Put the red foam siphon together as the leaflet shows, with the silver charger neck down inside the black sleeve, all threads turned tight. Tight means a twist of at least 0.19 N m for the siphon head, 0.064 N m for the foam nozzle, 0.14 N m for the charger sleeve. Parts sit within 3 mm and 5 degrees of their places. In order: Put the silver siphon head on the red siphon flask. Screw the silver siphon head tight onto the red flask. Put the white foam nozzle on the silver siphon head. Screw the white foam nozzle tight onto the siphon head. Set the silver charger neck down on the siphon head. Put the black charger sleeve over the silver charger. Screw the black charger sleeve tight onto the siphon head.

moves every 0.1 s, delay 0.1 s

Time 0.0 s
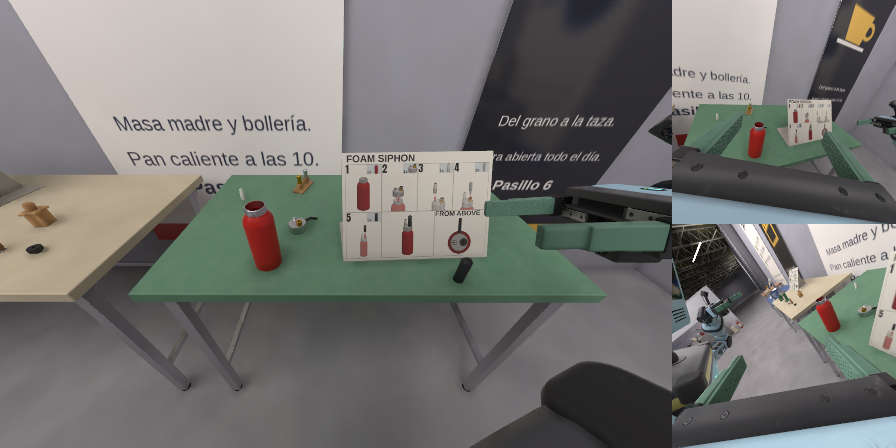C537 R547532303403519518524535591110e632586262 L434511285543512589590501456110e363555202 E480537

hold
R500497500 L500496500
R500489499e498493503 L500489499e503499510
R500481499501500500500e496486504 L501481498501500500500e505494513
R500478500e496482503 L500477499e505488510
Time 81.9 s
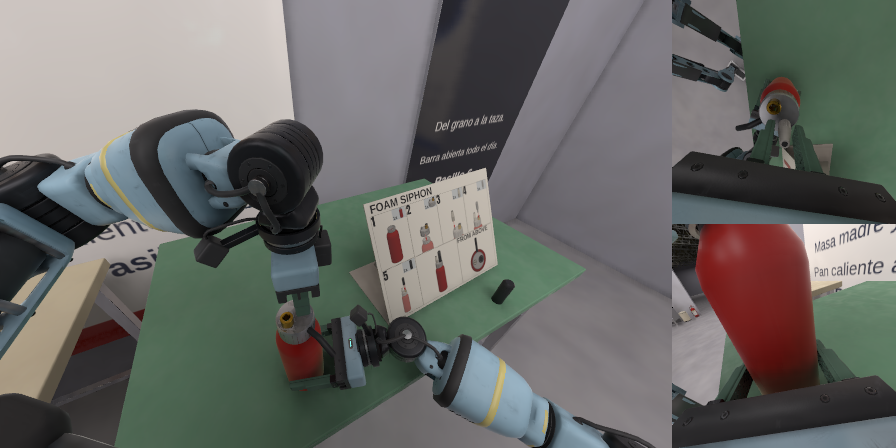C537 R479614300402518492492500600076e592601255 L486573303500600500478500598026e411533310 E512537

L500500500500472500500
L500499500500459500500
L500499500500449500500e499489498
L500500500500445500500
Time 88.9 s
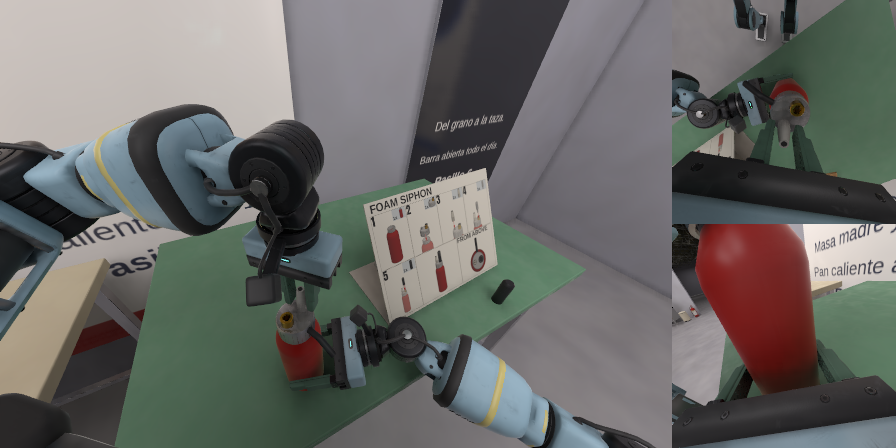C537 R479614300402518492492500600076e592601255 L486573303499600501403499523026e411529310 E512537

L500499500500444500500e499488497
L500499500500444500500
L500500500500444500500
L500500499500444499500e499491497
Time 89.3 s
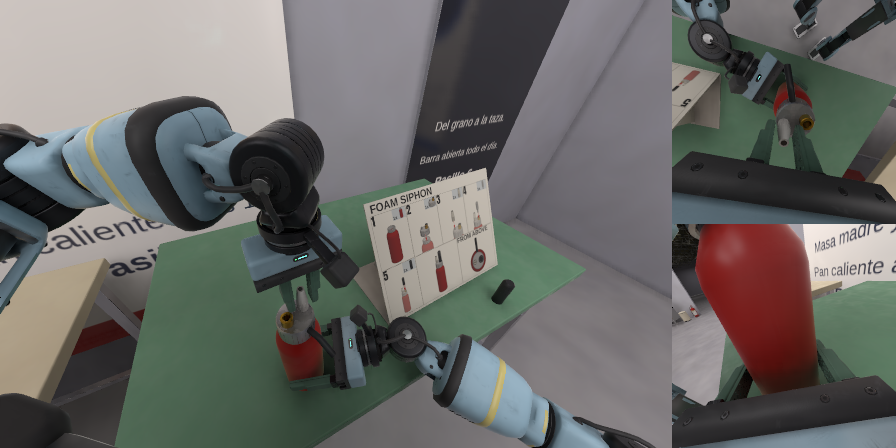C537 R479614300402518492492500600076e592601255 L486572303499600500417500443026e410524308 E512537

L500500500500444499500
L500499500500444500500e498488496
L500500500500444500500
L500500500500445500500
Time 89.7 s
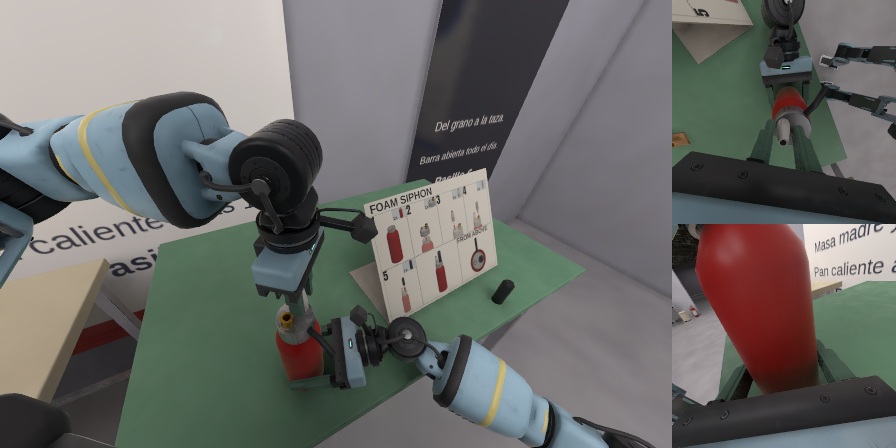C537 R479614300402518492492500600076e592601255 L486572303500600500488500401026e410520307 E512537

L500500500500445500500e499488496
L500500500500444500500
L500499499501444500500
L500500500501444500500
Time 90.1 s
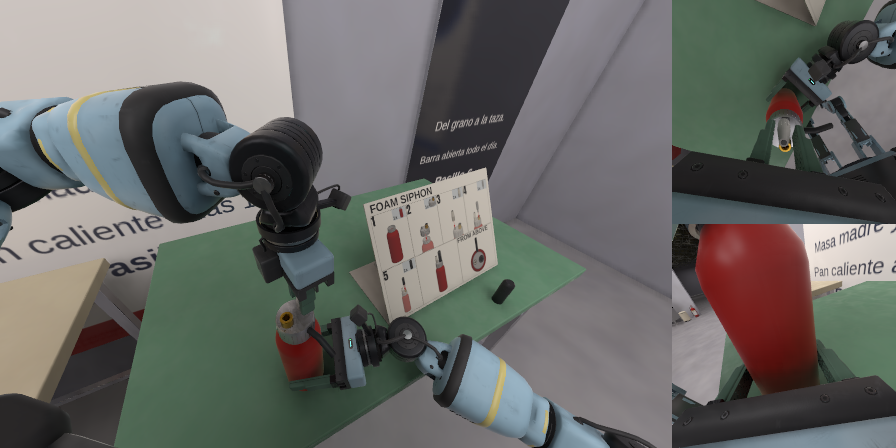C537 R479614300402518492492500600076e592601255 L486572303500600500565500424026e410515305 E512537

L500500500500444500500e500488495
L500500500500453499500
L500499500500469500500
L500499500500483500484
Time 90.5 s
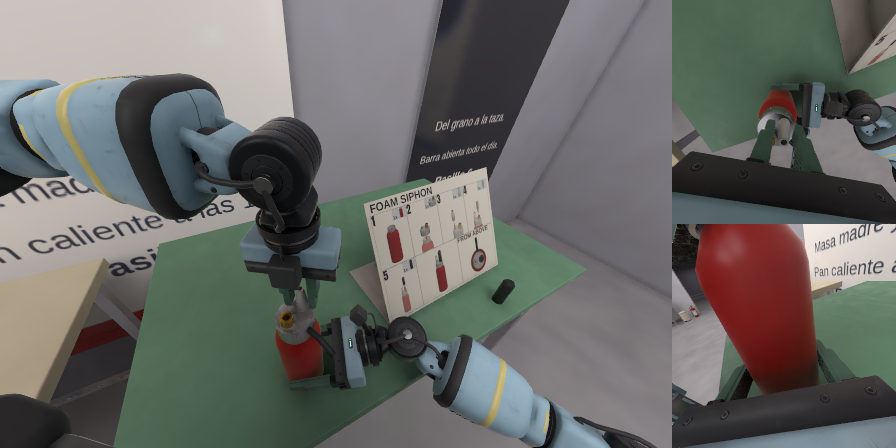C537 R479613300402518492492500600076e592601256 L486572302500600500600500499026e410510303 E512537

L500500500
hold
hold
L500500500500507500500
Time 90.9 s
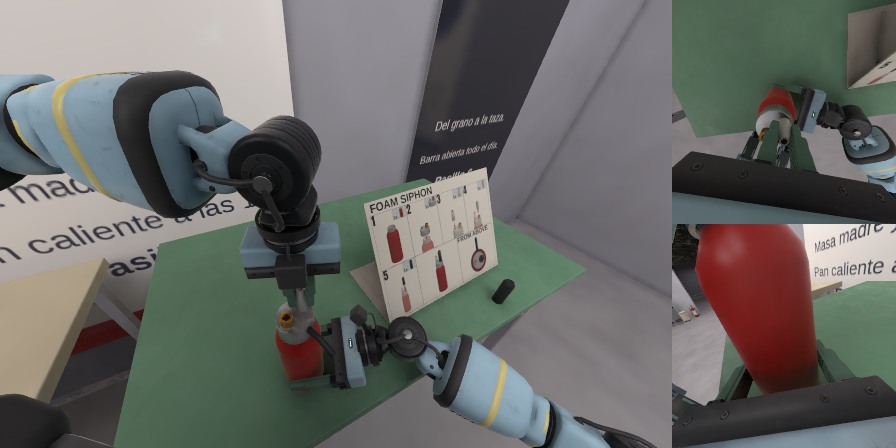C537 R479613300402518492492500600076e592601255 L486572302500600500600500508015e410510303 E512537

L500501500500519500493
L500501500500533500500e500504502
L500501500500545500500
L500501500500552500500
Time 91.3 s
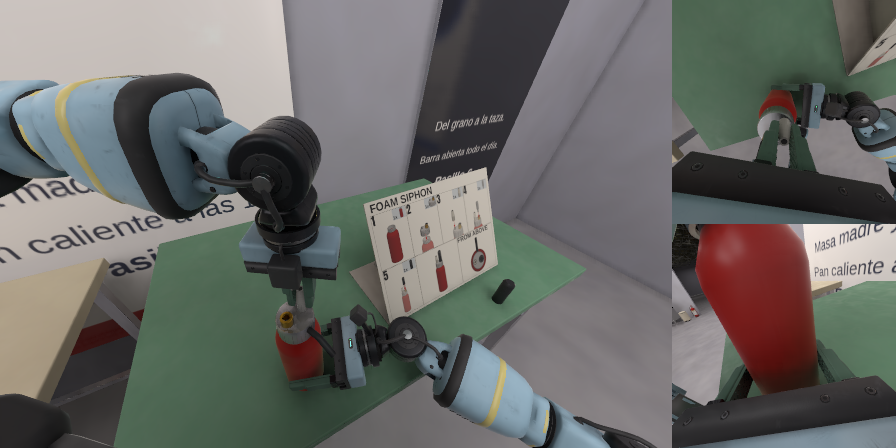C537 R479614300402518492492500600076e592601255 L486572303500600500598500481015e410511304 E512537

L500501500500555500500
L500501500500555500500e501511504
L500501500500555500500
L500501500500555500500
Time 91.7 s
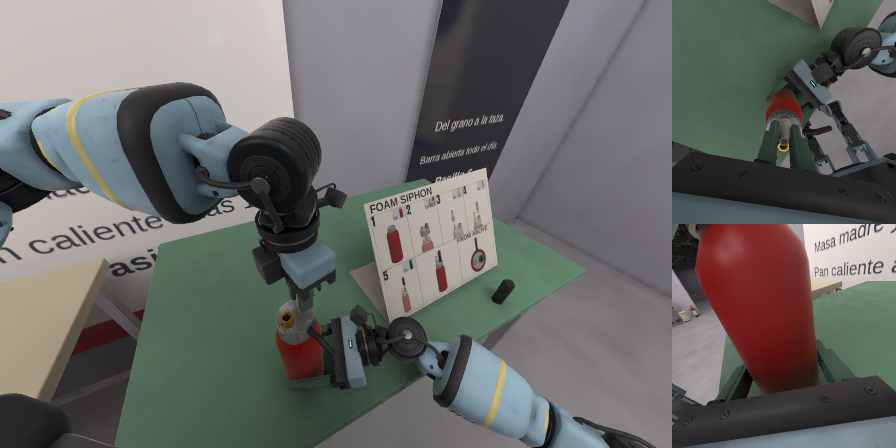C537 R479614300402518492492500600076e592601255 L486572303500600500555500416015e409516306 E512537

L500501500500555500500e501509503
L500501499500555501500
L501501499500555500500
L500501500500555500500
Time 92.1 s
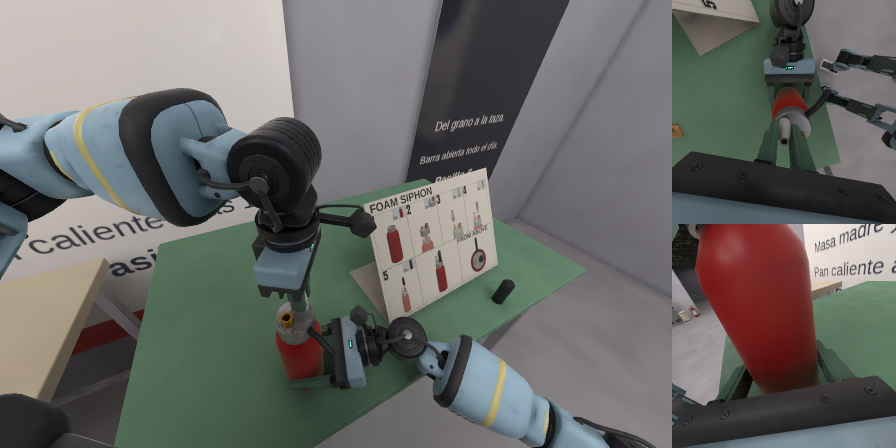C537 R479614300402518492492500600076e592601255 L486572303500600500475500403015e410521307 E512537

L500501500500555500500e502510503
L500501499500555500500
L500501499500555500500e502508502
L500501500500552500500
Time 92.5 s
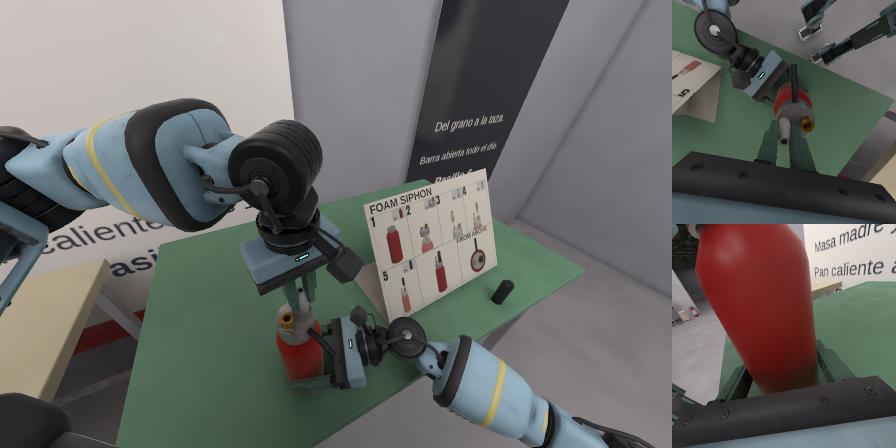C537 R479614300402518492492499600076e592601255 L486573303500600500408500462015e410527309 E512537

L500501500500545500500
L500501500500539500500
L500501499500536500500e502504501
L500501499500534500500
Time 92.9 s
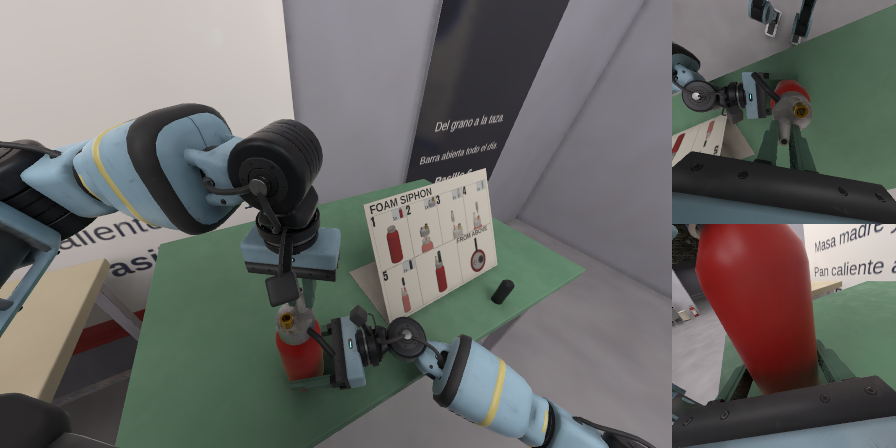C537 R479614300402518492492500600076e592601255 L486573303500600500402500520015e411529310 E512537

L500501499500534500500
L500501500500534500500
L500501500500534500500e502504501
L500501500500531500500
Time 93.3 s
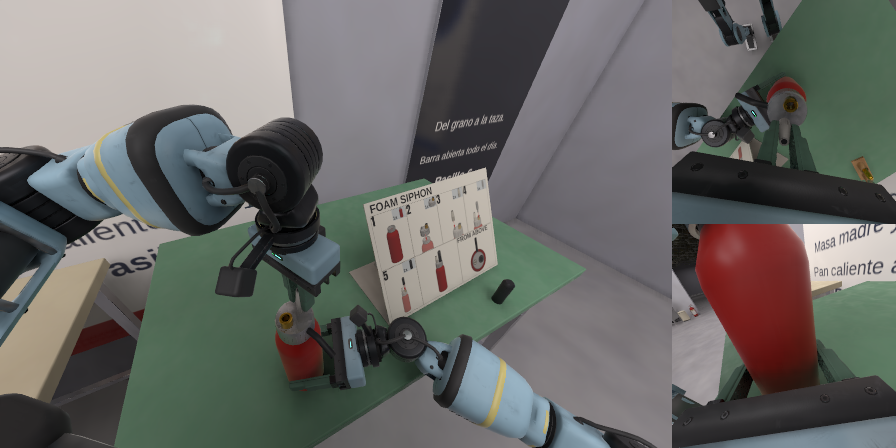C537 R479614300402518492492500600076e593601255 L486572303500600500428500570016e411531310 E512537

L500500499500526501500
L500500499500518500500
L500500500500509500500
hold
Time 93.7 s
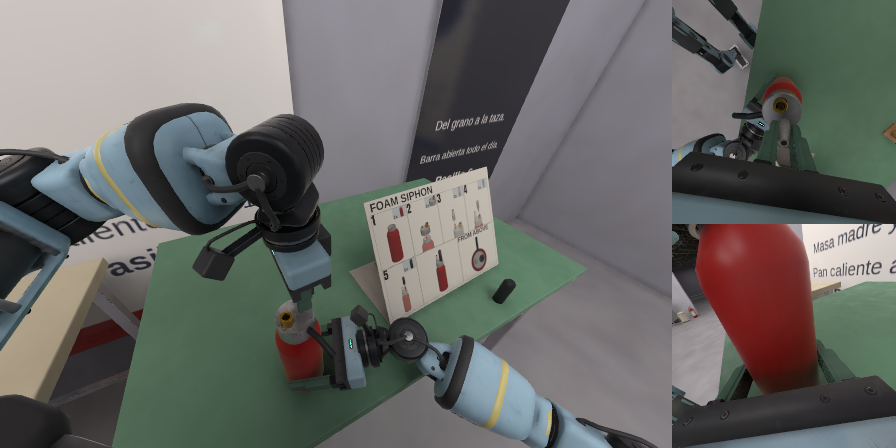C537 R479613299402518493493500600076e593601255 L486571302500600500453499588016e411532310 E512537

hold
L500500500500500500515
hold
hold
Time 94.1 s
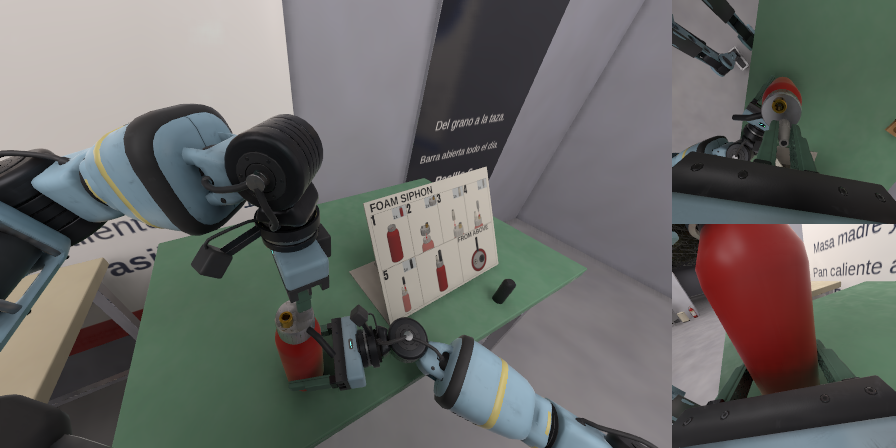C537 R479613299402518492492500600076e593601255 L486571302500600500455500589022e411532310 E512537

hold
L500498500
L500489500
L499478501500498500500e499487498
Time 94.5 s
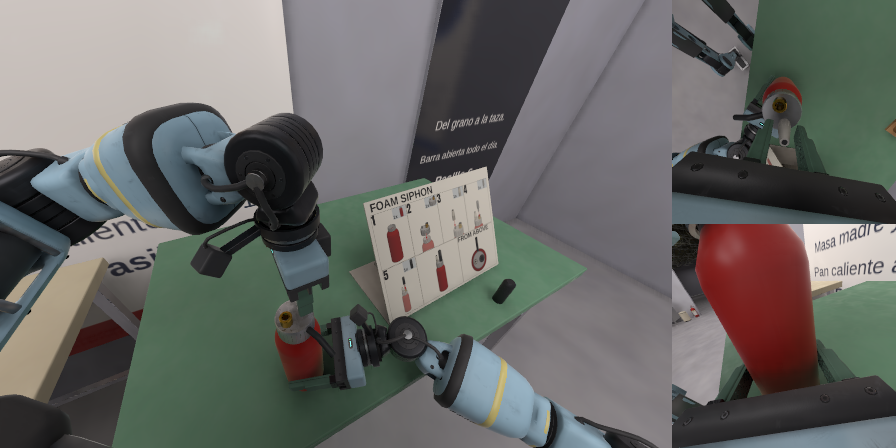C537 R479613299402518492492500600076e593601255 L486569302500600500455500589030e412531310 E512537

L491475509501486499500e489483494
L481478519503471497503
L473493526503459495500
L470506530503453494500
